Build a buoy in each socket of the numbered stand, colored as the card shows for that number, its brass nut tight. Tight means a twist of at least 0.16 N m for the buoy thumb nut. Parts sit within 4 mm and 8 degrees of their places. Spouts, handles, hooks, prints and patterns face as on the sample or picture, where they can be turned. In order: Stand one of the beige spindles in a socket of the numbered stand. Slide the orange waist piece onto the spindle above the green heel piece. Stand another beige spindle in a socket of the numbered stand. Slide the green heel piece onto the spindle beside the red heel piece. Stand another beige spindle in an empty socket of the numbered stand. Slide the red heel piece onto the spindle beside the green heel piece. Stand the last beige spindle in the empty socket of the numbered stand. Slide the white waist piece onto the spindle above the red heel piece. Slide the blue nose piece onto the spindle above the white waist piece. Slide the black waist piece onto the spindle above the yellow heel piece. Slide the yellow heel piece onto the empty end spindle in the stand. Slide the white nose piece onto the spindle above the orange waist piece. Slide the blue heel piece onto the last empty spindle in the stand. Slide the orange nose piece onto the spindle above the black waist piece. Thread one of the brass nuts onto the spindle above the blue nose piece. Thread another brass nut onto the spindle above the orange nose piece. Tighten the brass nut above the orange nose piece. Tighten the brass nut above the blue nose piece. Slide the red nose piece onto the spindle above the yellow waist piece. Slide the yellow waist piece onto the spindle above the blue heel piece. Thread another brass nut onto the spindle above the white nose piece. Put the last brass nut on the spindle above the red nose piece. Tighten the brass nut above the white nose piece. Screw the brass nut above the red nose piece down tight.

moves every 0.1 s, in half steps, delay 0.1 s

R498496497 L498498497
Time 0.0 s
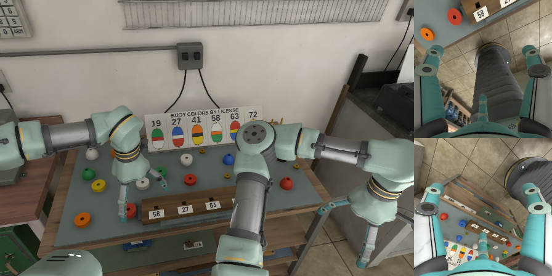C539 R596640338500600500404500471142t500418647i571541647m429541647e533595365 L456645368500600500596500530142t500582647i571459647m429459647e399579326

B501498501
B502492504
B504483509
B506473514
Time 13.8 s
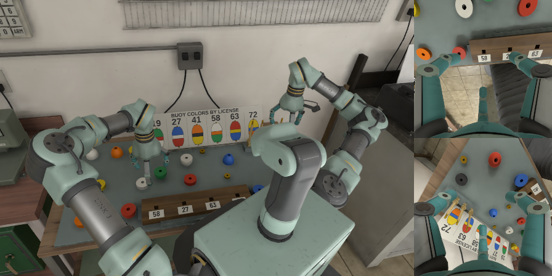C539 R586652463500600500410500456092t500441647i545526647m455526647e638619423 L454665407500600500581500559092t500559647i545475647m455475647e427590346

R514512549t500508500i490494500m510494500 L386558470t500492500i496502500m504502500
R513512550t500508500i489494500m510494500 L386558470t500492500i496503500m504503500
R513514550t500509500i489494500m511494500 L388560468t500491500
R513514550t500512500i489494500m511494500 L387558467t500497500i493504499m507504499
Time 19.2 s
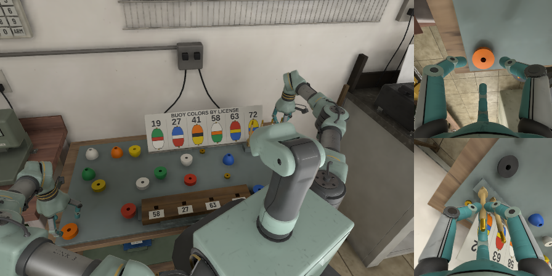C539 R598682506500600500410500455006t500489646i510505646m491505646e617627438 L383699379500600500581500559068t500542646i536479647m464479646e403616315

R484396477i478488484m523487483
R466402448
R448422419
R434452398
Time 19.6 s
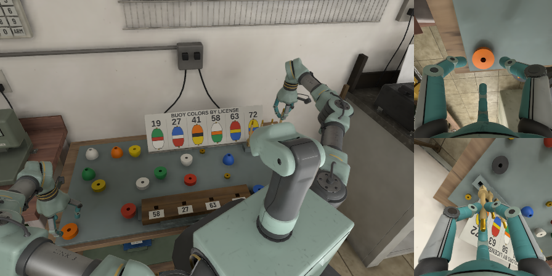C539 R595666503500600500410500455005t500489645i510505646m491505646e618620437 L383699379500600500581500559068t500542646i536479647m464479646e403616315

R427472388 L500498497
R424490384
R423502383
R422510384
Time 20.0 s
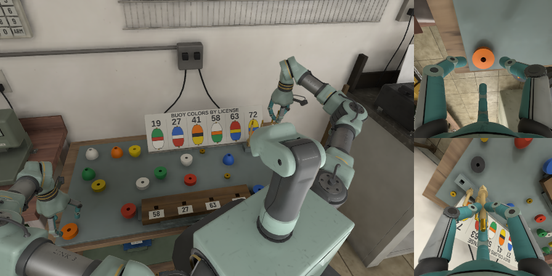C539 R583660485500600501410501455005t500489645i510505646m491505646e627620432 L383699379500600500581500559068t500542646i536479647m464479646e403616315

R422516384497500500500 L500498497
R423520386
R423522386
R423522386
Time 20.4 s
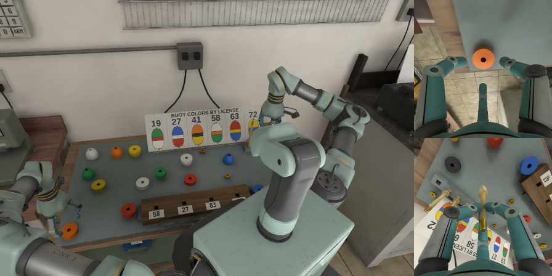C539 R569663464501600501410501455005t500489645i510505646m491505646e629622431 L383699379500600500581500559068t500542646i536479647m464479646e403616315

R423522383e463510524
R424522384
R424522387
R425522389
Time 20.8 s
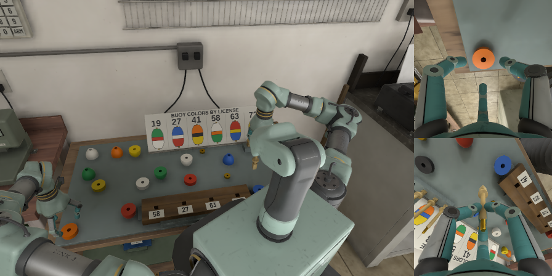C539 R556667444501600500410501456005t500489645i510505646m491505646e623624434 L383699379500600500581500559068t500542646i536479647m464479646e403616315

R428520394
R440516407
R455512429
R471508452
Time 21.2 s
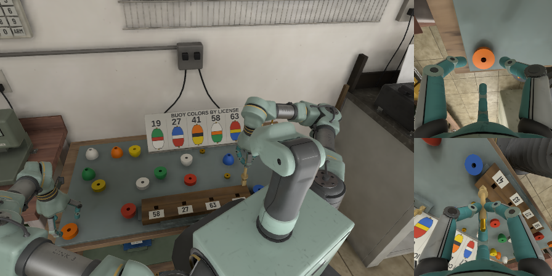C539 R543671426501600500411501455005t500489645i510505646m491505646e609628441 L383699379500600500581500559068t500542646i536479647m464479646e403616315

R483504473
R492500486
hold
hold
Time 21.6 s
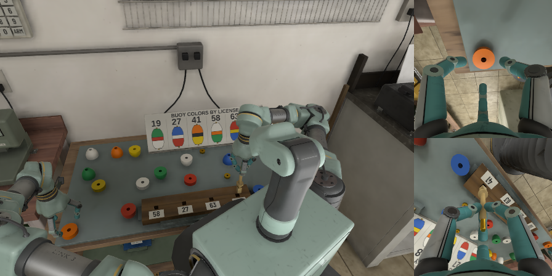C539 R539672419500600500410500456005t500489645i510505646m491505646e602630443 L383699379500600500581500559068t500542646i536479647m464479646e403616315

hold
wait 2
R503498500
R503500500
hold
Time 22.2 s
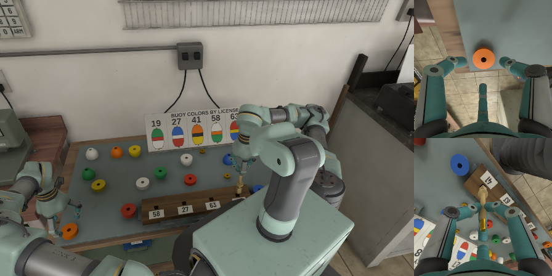C539 R539672419500600500410500455005t500489645i510505646m491505646e602630443 L382699379500600500581500559068t500542646i536479647m464479646e403616315

hold
hold
R500512500 L502516499
R498526501500498500500 L502538499
R498534501 L502558499
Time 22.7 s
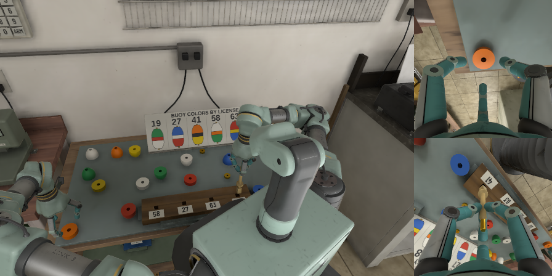C539 R539673419500600500410500455005t500489645i510505646m491505646e603630443 L383700379500600500581500559068t500542646i536479647m464479646e403616315

R500532500 L502564499
R500530497 L502552499
R502530496 L502536499t500496500i496502500m503502500
R500524497 L502516499t500489500i490505500m509505500
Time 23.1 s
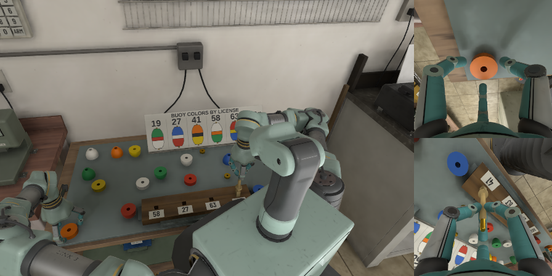C539 R538680420500600499411500455005t500489645i510505646m491505646e603634443 L383711379500600500581500559068t500542646i536479647m464479646e403623317

R502516499 L503506498500498500500t500491499i489506498m511507498
R500508500 Lt500498500i498501500m502501500
Rt500513493i483490489m518489488 Lt500498500i497502500m502501500
R502500499501498502500t500504498i494497497m507496497 Lt500483495i481511493m518510493
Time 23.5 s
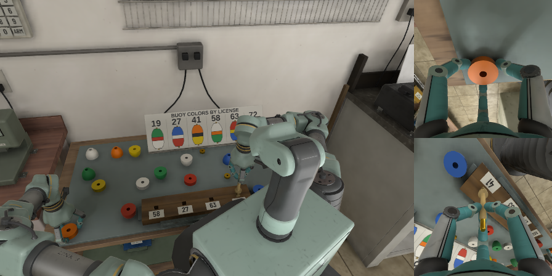C539 R538683420500600500411500455005t500489645i510505646m491505646e603636442 L383713379500600500580500560052t500535646i529483646m471483646e403624318

Rt500499500i501500500m499500500 L502492499t500471488i466520481m534519482
R502500499t500498500i502501500m498501500 L502476499500494500500t500468484i462522474m539522475
R500496497t500497500i502502500m497502500 L503452500500488500500t500472487i466520479m534520480
R500476497t500496500i503502500m497502500 L507422500500480500500t500475489i469518483m530518483e503448498
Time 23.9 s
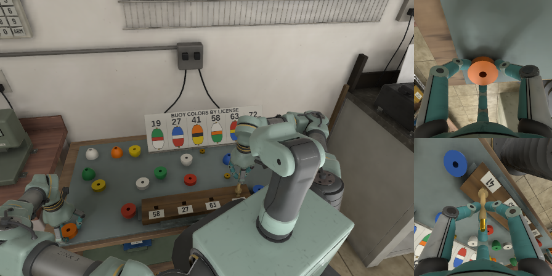C539 R538683420500600500411500454009t500487646i512506646m489506646e604636442 L383712379500600500580500560047t500531646i527484646m473484646e403624318

R500448497t500490500i508505500m491506500 L516398501500476500500t500477491i471517485m529517485e504436492
R502414499 L525382504500472500500t500478492i472517486m528517486
R505390504t500497500i504502500m496503500 L536378506500472500500t500479492i473516487m527516487
R515380521t500501501 L545382512500472500500i474516487m526515487
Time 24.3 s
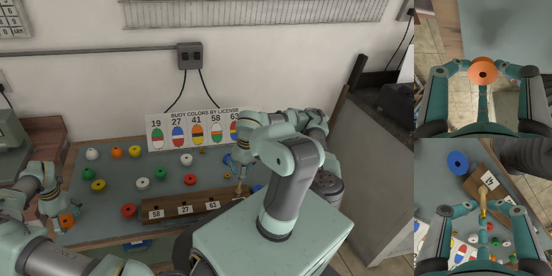C539 R538676420500600500411500454025t500478646i518510646m483510646e603632443 L385696380500600500571500571047t500531646i527484646m472484646e403613315

R528386544 L554384514500472500500t500480492i475515488m525515488
R544410574 L557392516500472500500m525514488
R556438595 L559398515500472500500t500481493
R564468609i500500501 L551418513500476500500
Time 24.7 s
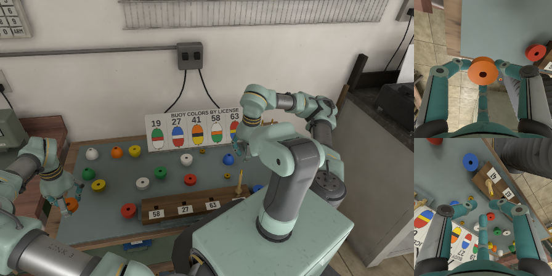C539 R542657427499600500411500454026t500479647i519510646m482511646e607620441 L393676382500600500557500582048t500532646i527484646m472484646e405601314

R567488614 L540438509499480498500
R566504615 L525462504499488498500
R566512615 L514478502i476514489m524514489
R566518615 L506488501500498500500
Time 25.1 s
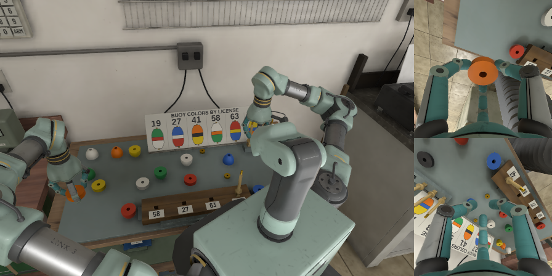C539 R554653447499600499411499454026t500479647i519510647m482511646e619617436 L401664384500600500546500589048t500532646i527484646m472484646e408594315

R566520615
R564524614
R564526614
R564526614
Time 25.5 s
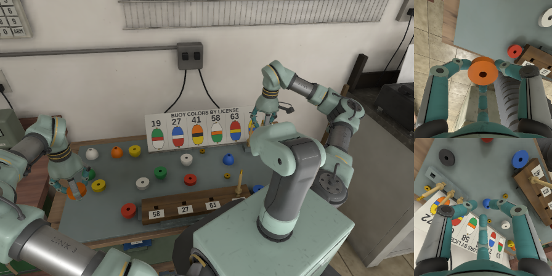C539 R565657468499600499411499454026t500479647i519510647m482511646e624618434 L402663385500600500545500589048t500532646i527484646m472484646e408593315

R563524612
R562524610
R559522605
R550520589
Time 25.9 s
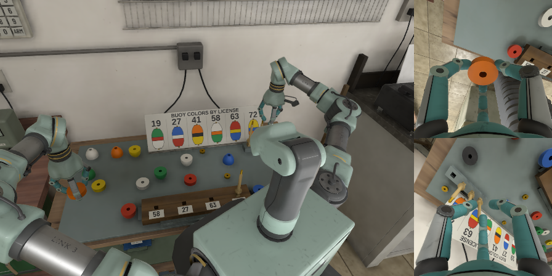C539 R578662491499600499411499454026t500479647i519510647m482511646e619618436 L402663385500600500545500589048t500532646i527484646m472484646e408593315

R536514570
R521508544 Li476513489
R513504525
hold
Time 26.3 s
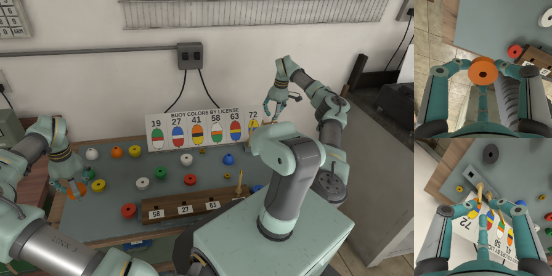C539 R585665503499600499411499454026t500479647i519510647m482511646e614618439 L402663385500600500545500589048t500532646i527484646m472484646e408593315

hold
hold
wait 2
R498494497
R497494495
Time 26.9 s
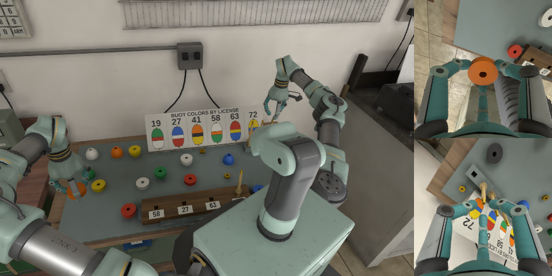C539 R586666504500600500411500454026t500479647i519510647m482511646e613618439 L402663385500600500545500589048t500532646i527484646m472484646e408593315

hold
hold
hold
R499512496
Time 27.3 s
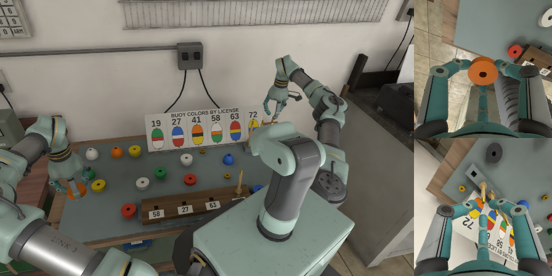C539 R585665504500600500411500454026t500479647i519510647m482511646e613618439 L402663385500600500545500589048t500532646i527484646m472484646e408593315

R499530496
R499552496
R500562497
R499562496
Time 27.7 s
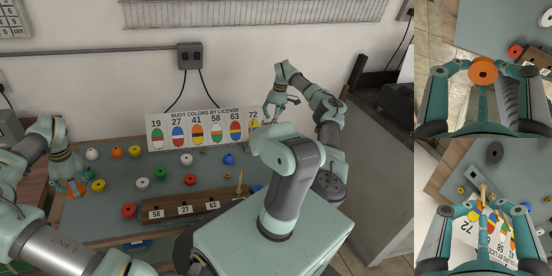C539 R585672504500600500411500454026t500479647i519510647m482511646e613620439 L402663385500600500545500589048t500532646i527484646m472484646e408593315

R499556496
R499540496
R500526497t500505500i495498500m503498501
R500510497500498500500t500506500i490495500m509494501
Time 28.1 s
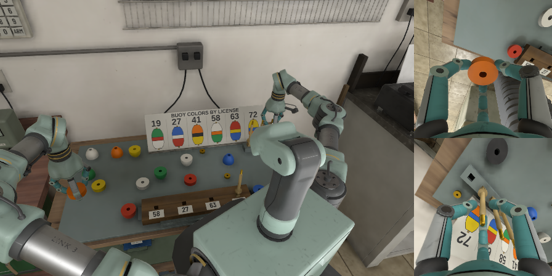C539 R585682504500600500411500454026t500479647i519510647m482511646e614626439 L402663385500600500545500589048t500532646i527484646m472484646e408593315

R498502497t500506500i495497500m509495500
Rt500506499i494497499m506496499
Ri495497497m505497497
Rt500510495i485492492m513492492
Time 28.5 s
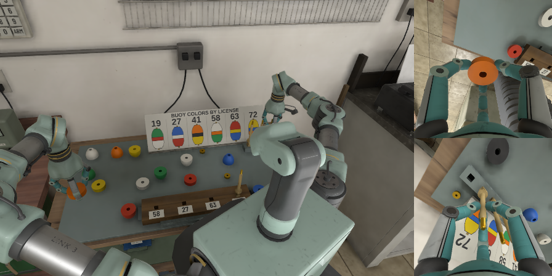C539 R585683504500600500412500453010t500487647i512507647m490506647e614626439 L402663385500600500545500589048t500532646i527484646m472484646e408593315

Rt500516491i478487485m521488485
Rt500518489i477486483m523487483
R500492497i478487484m522488484
R500472497
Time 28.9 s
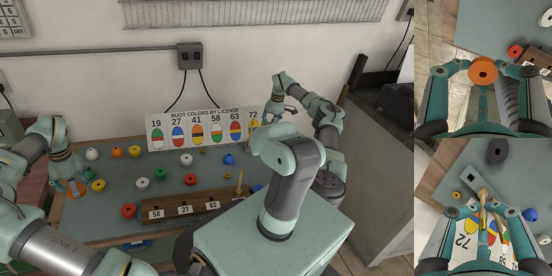C539 R585683504500600500412500453006t500488646i509505646m491505646e614626439 L402663385500600500545500589048t500532646i527484646m472484646e408593315

R500448497t500518490i476487483m523487483
R499412496t500518489i476486482m523486482
R499386496
R499370496
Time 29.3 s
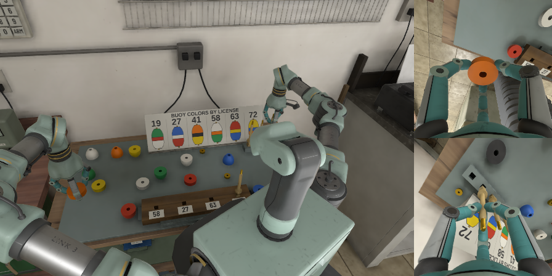C539 R585673504500600500412500453005t500489646i509505646m491505646e614623439 L402663385500600500545500589048t500532646i527484646m472484646e408593315

R498370494
R490384485t500519489i475486482m524486482
R479404470
R458432444
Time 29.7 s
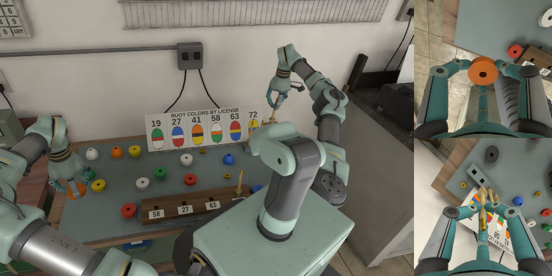C539 R584652503500600500412500453005t500489645i509505646m491505645e611611439 L401663385500600500545500589048t500532646i527484646m472484646e408593315

R436456418
R420478400
R412490395
R411502396
